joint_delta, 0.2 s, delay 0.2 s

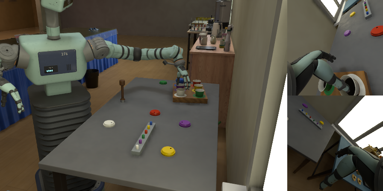R joints 56 72 -22 116 107 -91 43, 511 -236 215, 0 0 -100, 82 57 0, 81, tips 13 -10 103, 18 89 104, 3 90 105. L joints -27 66 49 91 111 -78 -2, 321 653 108, -1 0 -100, -100 -3 1, 80, tips 12 7 104, 20 -86 105, 5 -86 106. Torso joints 187. Base. Camera 1475 -204 575, -83 43 -35, 46 89 0

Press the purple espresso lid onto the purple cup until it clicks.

R500501500501500500500500t500500500i500500500m500500500 L642585332489500539513501t500500500i500500500m500500500 B500500500
